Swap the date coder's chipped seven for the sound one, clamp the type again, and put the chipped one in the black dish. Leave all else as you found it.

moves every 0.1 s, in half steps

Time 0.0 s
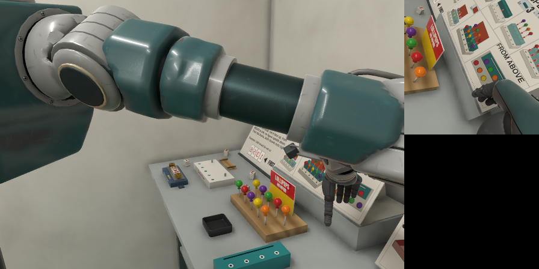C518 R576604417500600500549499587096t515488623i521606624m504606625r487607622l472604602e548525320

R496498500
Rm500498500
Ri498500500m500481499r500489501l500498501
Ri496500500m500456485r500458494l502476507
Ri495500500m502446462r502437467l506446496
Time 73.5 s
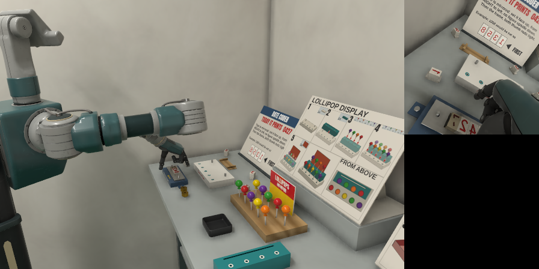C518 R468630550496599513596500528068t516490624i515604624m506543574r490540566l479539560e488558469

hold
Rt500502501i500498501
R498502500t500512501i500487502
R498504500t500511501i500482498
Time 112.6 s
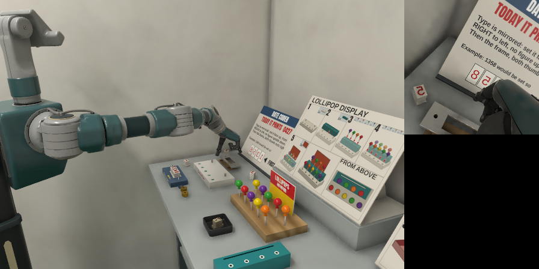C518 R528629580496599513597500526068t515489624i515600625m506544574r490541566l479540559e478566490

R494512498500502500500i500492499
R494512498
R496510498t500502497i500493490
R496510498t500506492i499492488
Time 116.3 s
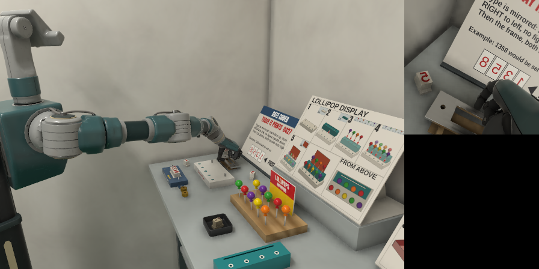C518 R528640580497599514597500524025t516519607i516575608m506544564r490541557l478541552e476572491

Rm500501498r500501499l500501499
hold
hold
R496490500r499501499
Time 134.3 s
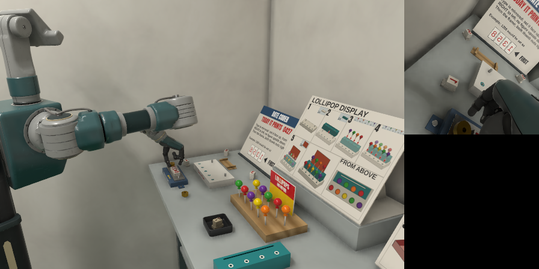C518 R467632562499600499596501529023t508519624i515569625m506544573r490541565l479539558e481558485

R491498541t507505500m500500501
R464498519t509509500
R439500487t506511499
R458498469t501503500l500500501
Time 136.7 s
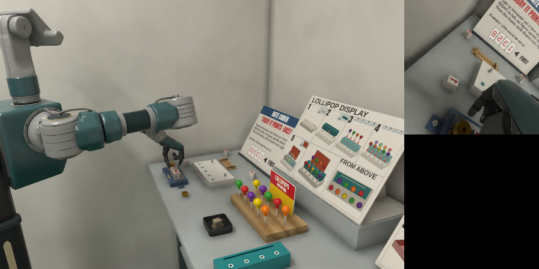C518 R467632562499600500596501529023t509518624i515568625m506543574r490541566l479539560e481558485

R491498541t507505500
R466500517t508510500
R439500485t504510499
R458498469t500502500
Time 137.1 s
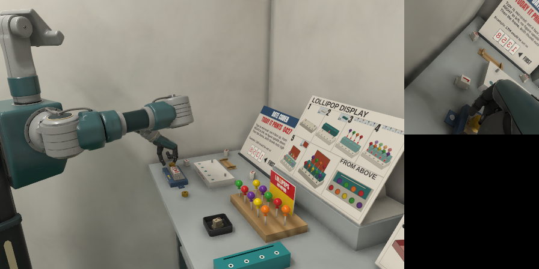C518 R459632564500600500596500529015t517527624i515570625m506543574r490541566l479539560e477559490

R501498468t498499500
R517500461
R514500457t499498500i498495499
R528500480i499491499
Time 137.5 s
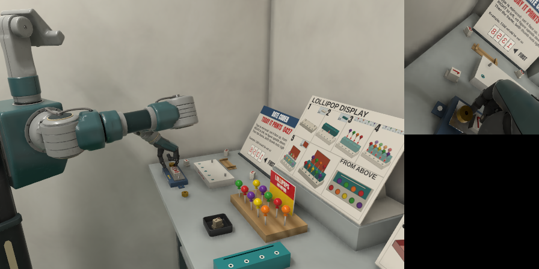C518 R462632557500600500596500529018t515524624i515572626m506543574r490541566l479539560e481558485

R545500512i500492499
R530500528i500497500
R499500532i500501500
R491498539t503504500
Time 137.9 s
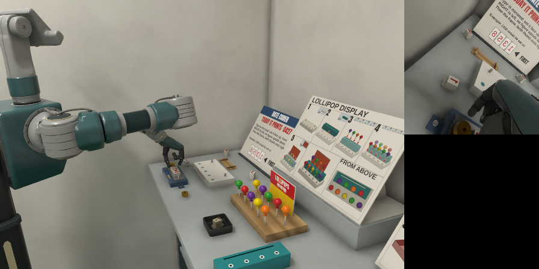C518 R467632562499600500596501529023t509518624i515568625m506543574r490541566l479539560e481558485

R495500540t507506500
R489500507t508510500i500501500
R480500470t504510499
R481496466t502506499
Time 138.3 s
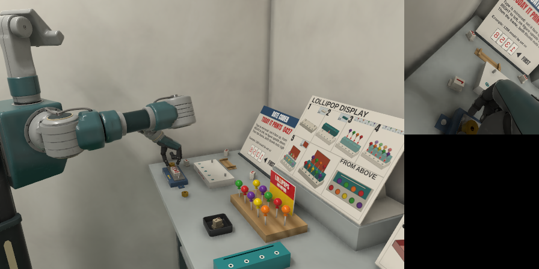C518 R464633563500600500596500529015t518526624i515569625m506543574r490541566l479539560e479558487

Rt500504499
Rt498499500
Rt497498500
Rt497498500
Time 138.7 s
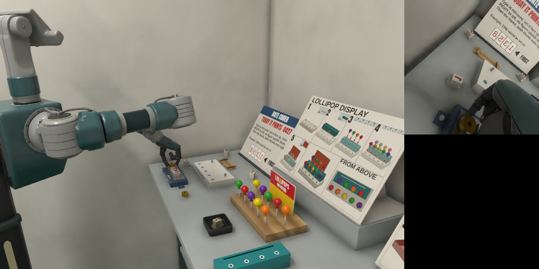C518 R464632562500600500596500529016t516526624i515569625m506543574r490541566l479539560e480558487

Rt499498500
R496500498
Rt500499500
hold
hold
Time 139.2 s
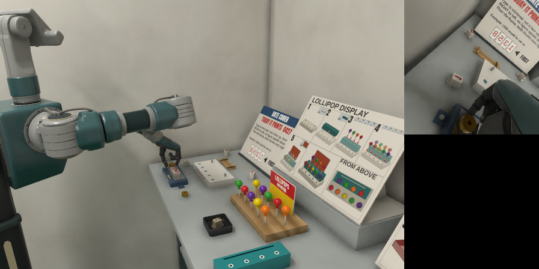C518 R464632562500600500596500529017t515524624i515569625m506543574r490541566l479539560e480558486

R473500510
R457498517
R474498502
R504500478i501494499
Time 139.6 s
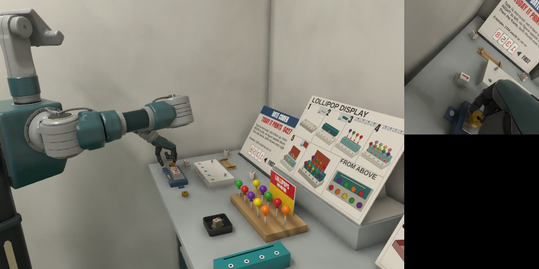C518 R459632563500600500596500529020t515524624i516575626m506543574r490541566l479539560e478558490

R513500463i500493499
R511500459i499491499
R528500480i499488499
R545500510i500489498
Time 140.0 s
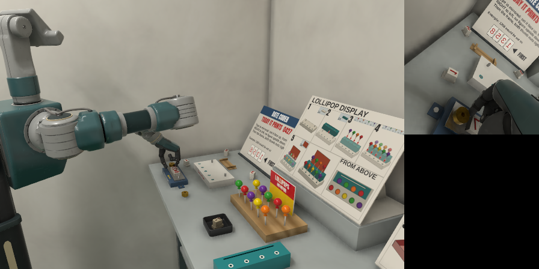C518 R465632558500600500596500529016t515524624i515567625m506543574r490541566l479539560e481558484

R530500528i500495499
R499500532i500502500
R491498537i500504501
R491498539t507505500i500504501
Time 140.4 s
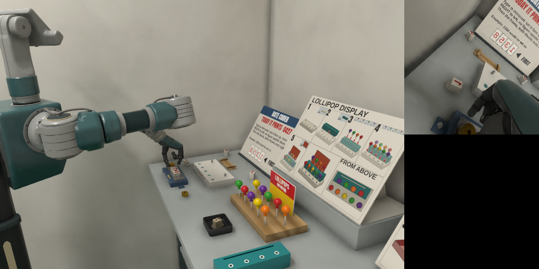C518 R466632565499600500596501529024t511517625i515567625m506543574r490541566l479539560e479558487

R466500517t507509500
R439500485t504509500
R458498469t500502500
R501496466t499499500
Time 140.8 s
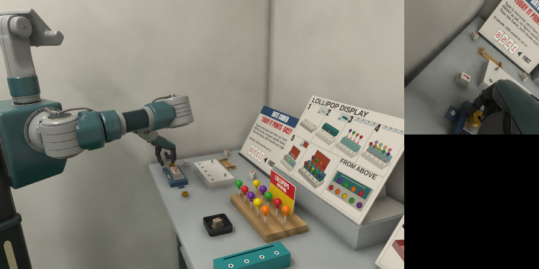C518 R458632564500600501596500529016t517526624i517571626m506543574r490541566l479539560e478558490

R517500461t498498500
R516502457
R528500478i498491498
R546500508i499491498
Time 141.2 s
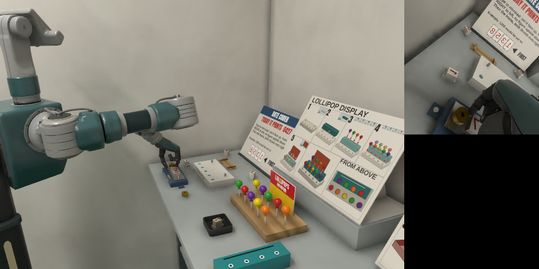C518 R465632558500600501596500529017t515525624i515569625m506543574r490541566l479539560e482558484

R530500528i500497500
R499500534i500501501
R491498539
R491500539t507505500i500501500
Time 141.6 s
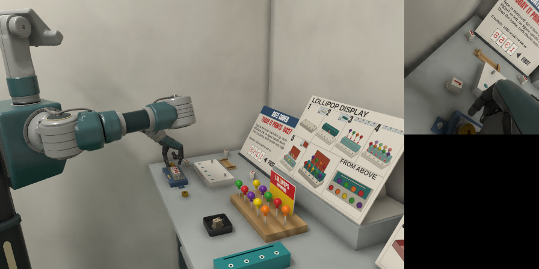C518 R466632565499600500596501529025t511517625i515569626m506543574r490541566l479539560e479558487

R466500517t508509499
R441500487t505509499
R458498469t501502500
R499498466t499499500
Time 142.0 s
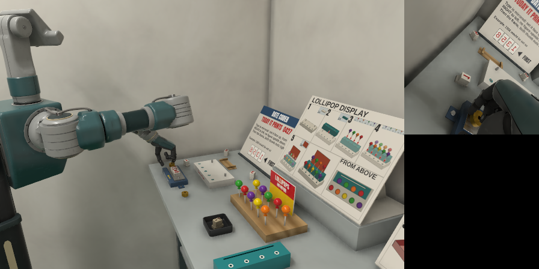C518 R459632564500600501596500529017t517526624i517572626m506543574r490541566l479539560e478559490

R515500461t498498500
R516500457i498495499
R528500478i498491498
R545500510i500491498
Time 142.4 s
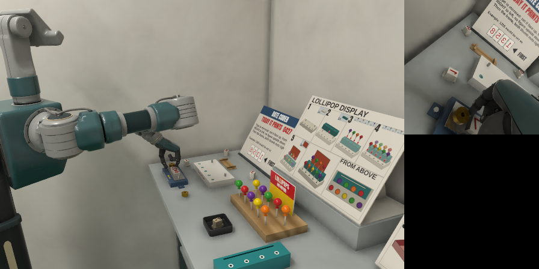C518 R465632558500600500596500529017t515525624i515569625m506543574r490541566l479539560e482558484

R530500528i500497499
R499500532i500500501
R491498539i500502501
R491498541t507505500
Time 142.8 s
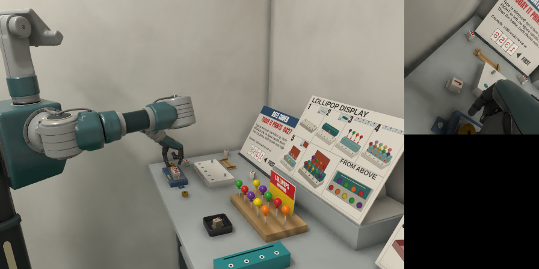C518 R466633565499600500596501529025t511517625i515569625m506543574r490541566l479539560e479558487

R466500517t508509500
R439500485t504509499
R458498469t500502500
R501498468t498499500
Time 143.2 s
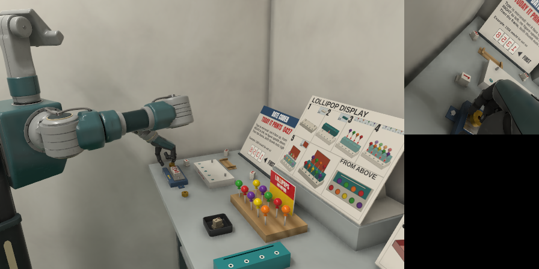C518 R458632564500600501596500529016t517526624i517572626m506543574r490541566l479539560e477559490

R517500461t498498500
R516500457i498496499
R528500478i499491499
R545500510i500491499
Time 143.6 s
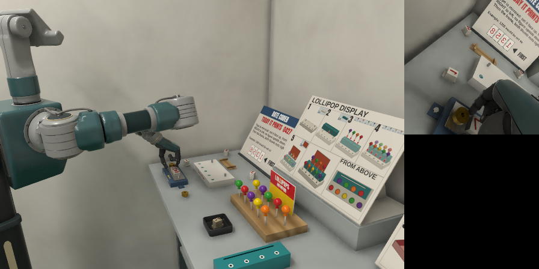C518 R464632557500600501596500529017t515525624i515570625m506543574r490541566l479539560e481558484

R530502528i500497500
R499502532i500501500
R489498539
R491498541t507505500
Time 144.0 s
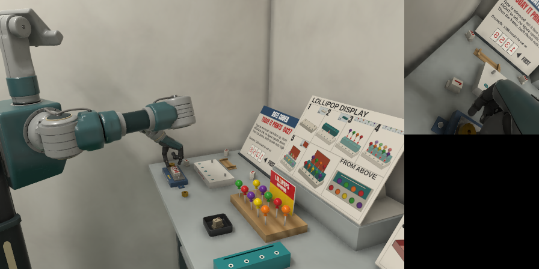C518 R466633565499600500596501529024t511517625i515569625m506543574r490541566l479539560e479558487

R466500517t508509500
R439500485t505508499
R458498469t501502500
R501498466t499499500
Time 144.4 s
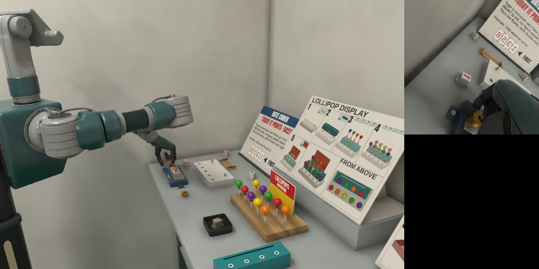C518 R458633564500600501596500529016t517526624i517571626m506543574r490541566l479539560e477559490

R517500461t498498500
R516500457
R528500478t499499500i498491499
R545500510i499491499
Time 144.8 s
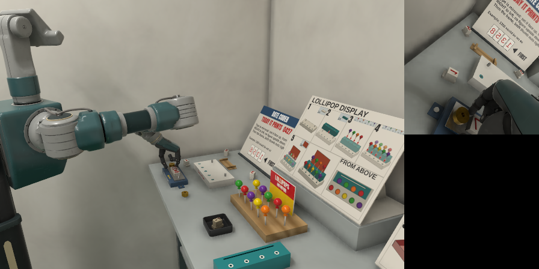C518 R465633558500600501596500529017t515524624i515569625m506543574r490541566l479539560e481558484

R530502528i500497499
R499502532i500501500
R491498539
R495498540t506505500
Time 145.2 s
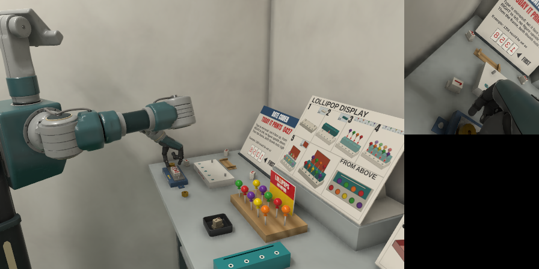C518 R466633565499600500596501529025t512517625i515569625m506543574r490541566l479539560e479558487

R489500507t507509500
R479500468t504509499
R481496466
hold
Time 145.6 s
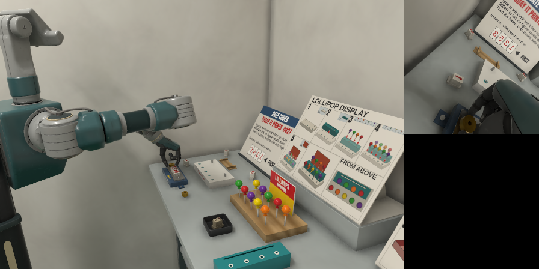C518 R464633562500600500596500529014t517527624i515569625m506543574r490541566l479539560e480558487

R496500500t498498500
hold
hold
Rt499499500
R486498505
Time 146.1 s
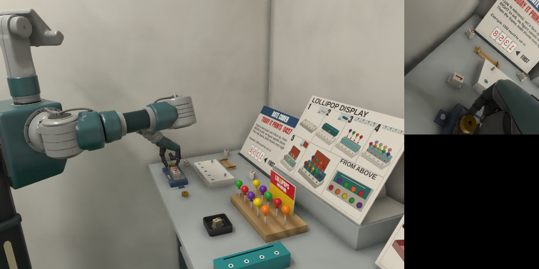C518 R463633562500600500596500529017t515525624i515569625m506543574r490541566l479539560e480558487

R465498513
R465498507
R491498489
R510498471i501493499
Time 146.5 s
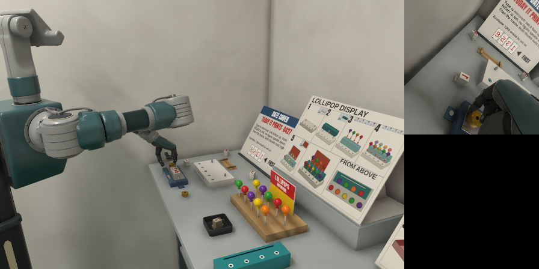C518 R459633563500600500596500529020t515525624i515576626m506543574r490541566l479539560e478558489

R511500459i501491499
R519500469i500489498
R538500497i500488498
R540500521i500495499
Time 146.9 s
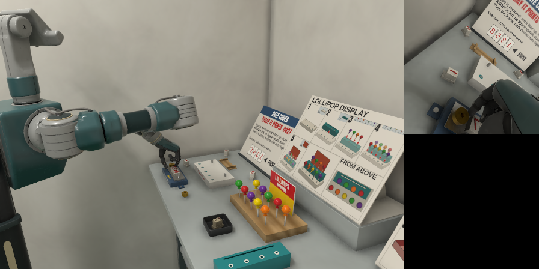C518 R465632558500600500596500529015t515525624i515566624m506543574r490541566l479539560e482558483

R514500529i500501500
R491498533t501501500i500503501
R493498542t505504500i499503501
R492498527t508507500
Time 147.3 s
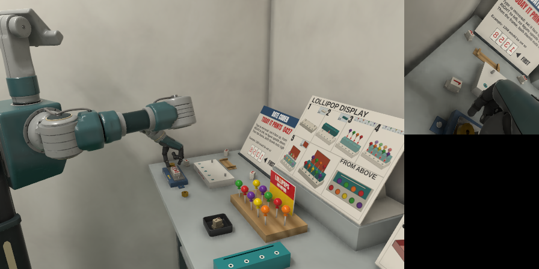C518 R466633564499600500596501529025t508516624i515568625m506543574r490541566l479539560e479558487

R483498489t510511500
R479500466500480498500t505509499i500501500
R488498477500442500500t502505499
R495498492500416500500t498500500
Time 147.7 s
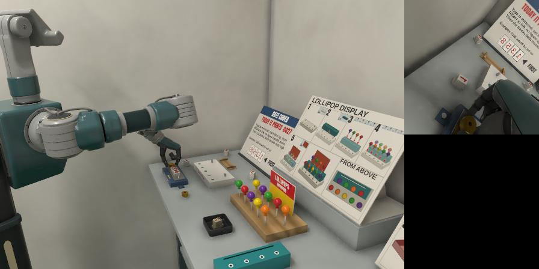C518 R464633562500600500588500547014t519527624i515569625m506543574r490541566l479539560e482557483

R498498498500408500500t497497500
R498500500500426500500
R498498502502464500500t498498500
hold
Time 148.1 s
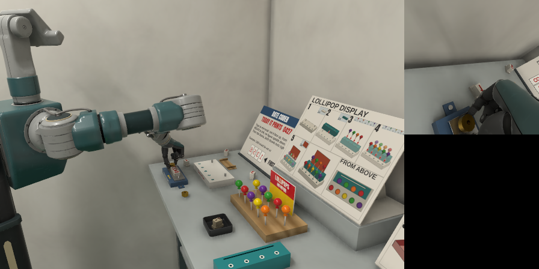C518 R464633561501600500555500583017t516525624i515569625m506543574r490541566l479539560e487555472

hold
hold
Rt500504500i500495500
hold
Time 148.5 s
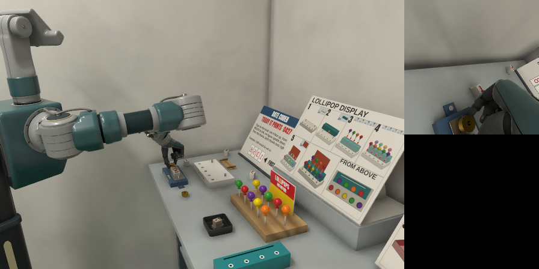C518 R464632562500600500555499583014t515526624i515567626m506543574r490541566l479539560e487555472

R496500500500498500500t500504500i500495500
Rt500504500i500499500
R498500500500500500500t501504499i501494498
Rt502515495i503482494m500500497r500500498l500500498
Rt503526490i505472489r500500497
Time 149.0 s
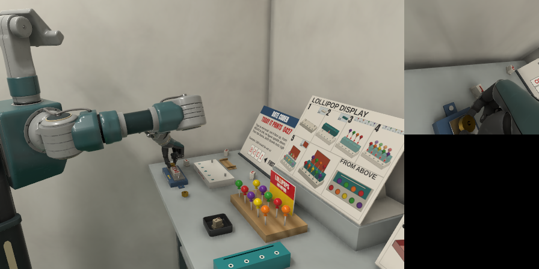C518 R464633562500600500555500584010t515529624i516564625m506543573r490541565l479539559e487555472

R496498500t503529489i505471488m500500497r500500497l501500497
R496498500500508500500m500500497r500500497
R496498500500522500500m500500497r500500497l501501498
R498498500500532500500m500500497r500500497l501501498e488498527
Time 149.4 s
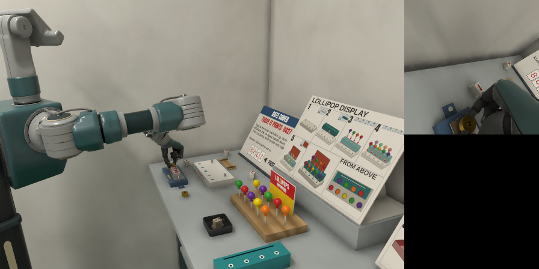C518 R464633562500600500561500579009t513530624i515564625m506544569r490541561l479540556e487555473

R498498500500536500500m500500497r500500497l500500498
R498498498500538498500t506529489m500500497l500500498
R498498498500538498500m500500497r500501497l500500498
R498498498498532500500
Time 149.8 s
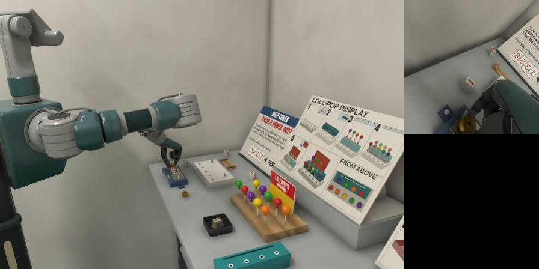C518 R464633562500600501582499558009t512530624i515563625m506544565r490541558l479540553e484556479

R498498498498522500500t507529488m500501498l500501498
R498498498500514500500
R496498498500512500500t508529488m500501498r499501499
R498498498500512498500
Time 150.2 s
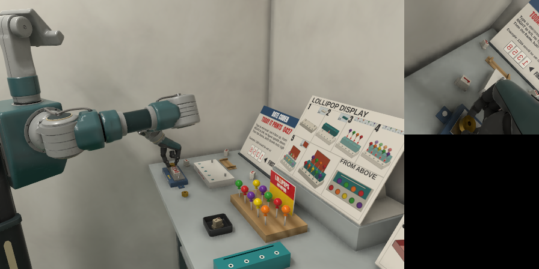C518 R464633562500600500588500548010t513530624i515564625m506545563r490542556l478541551e482556482

R498498500500498500500
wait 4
Rt505523491i504477491r500501499l500501500
Rt502509498i501491498r500501500
Rt500499500i500501500r500499500l500499500
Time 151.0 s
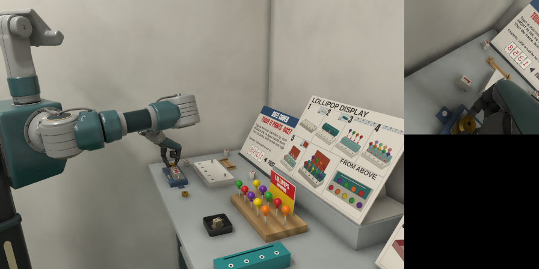C518 R464633562500600500587500550011t513529624i515564625m506545562r490543556l478542551e483556482

Rt500499500i500501500r500499500l500499500
Rt500499500i500502500
Rt500499500i500502500
R496500500t501495500i500505500m500500501r500500501l501500501
Rt501492500i500507500m500499505r500499502l501500503
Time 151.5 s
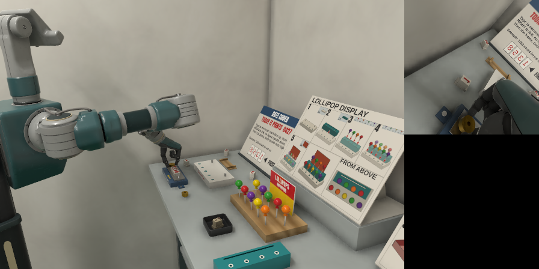C518 R464633562500600500587500550016t513526624i515568625m506545562r490542556l478541551e483556482

Rt501494500m500498507r500499506l501499503
Rt501497500m500498508r500499504l501498506
R498498500m500500506
R498490500m500501504r500500502l500500504
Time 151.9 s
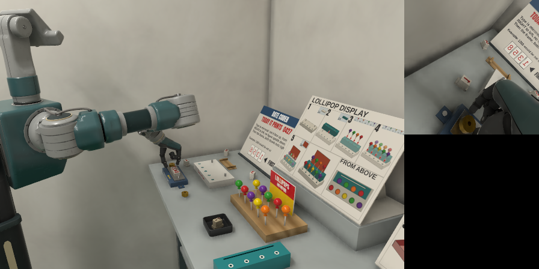C518 R464633562500600500587500550024t515520624i515574625m506543572r490540562l479539557e483556482

R498480496r500500502l500500502
R504472474500504500500r500500502
R514470449500506500500m500500501r500500502
R524478422500510500500r500500502
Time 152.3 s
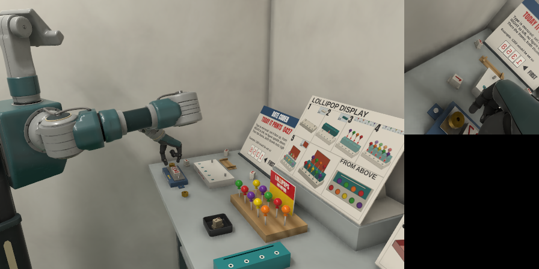C518 R465627556500600501588500548024t515520624i515574625m506544574r490540564l478539559e485553477

R528490404500512500500r500500502
R528498396500512498500
R528500396498512500500
R530500396498514500500
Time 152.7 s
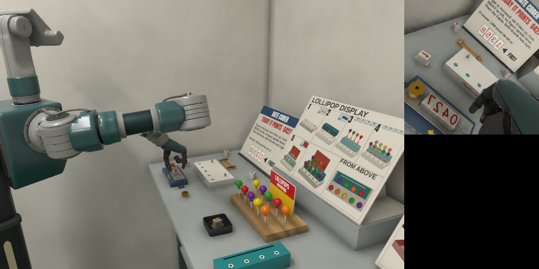C518 R472626535500600501592500540024t515520624i515574625m506544574r490540566l478539559e491552458

R530498396498514500500
R528500396498512500500
R528500402498512500500
R520508425498510500500
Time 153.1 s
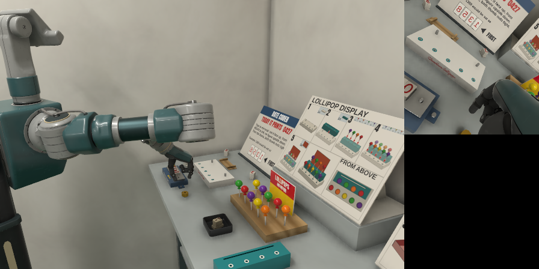C518 R479627512500600500595500531024t515520624i515574625m506544574r490540566l478539559e493553435

R512518453e496504452
R504516478
R500504494500502498500
hold
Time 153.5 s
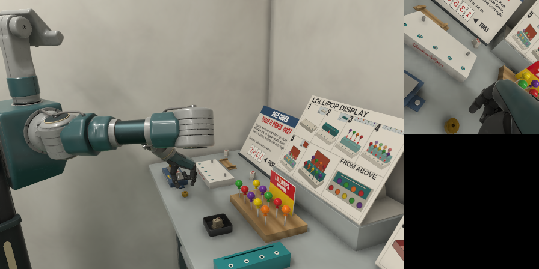C518 R481629506500600500596500528024t515520624i515574625m506544574r490540566l478539559e493554429

R496498500500500500500
hold
R498500502
R495512508
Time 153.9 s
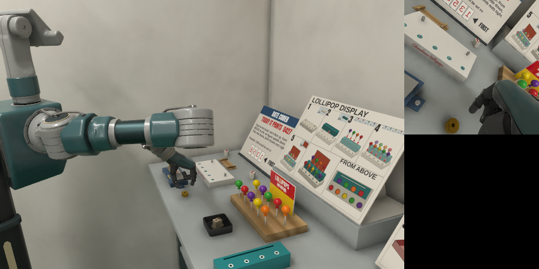C518 R481629506500600500596500528024t515520624i515574625m506544574r490540566l478539559e493554429

R491526513
R491536511
R496536506500498500500
R496530500
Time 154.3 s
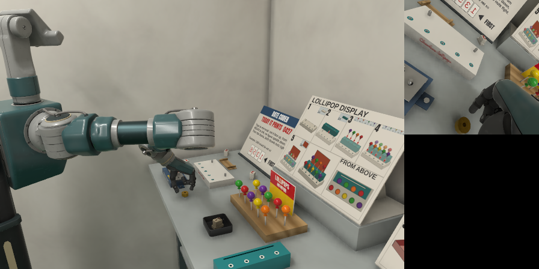C518 R480636508500600500596500529024t515520624i515574625m506544574r490540566l478539559e493557434

R496522500
R496512500
hold
hold
Rt500502500i500498500
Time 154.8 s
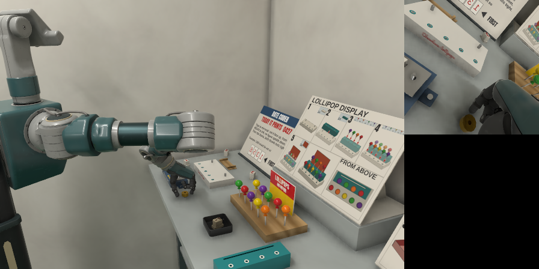C518 R480639508500600500596500529024t515520624i515574625m506544574r490540566l478539559e493558435

Rt500505500i500495500
hold
Rt500504500i500495500
Rt500503500i500495500
